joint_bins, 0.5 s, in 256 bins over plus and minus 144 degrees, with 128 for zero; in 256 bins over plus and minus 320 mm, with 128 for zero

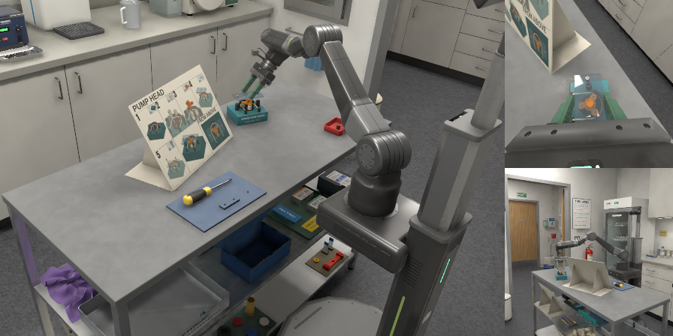R joints 18 68 31 39 84 83, 773 -136 114, 18 60 -78, 96 -28 0, 55. Torso joints 522. Base. Camera -496 1096 901, 59 -60 -54, -68 -73 6

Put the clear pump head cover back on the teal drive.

128 129 128 128 127 127 106 128 128 128 128
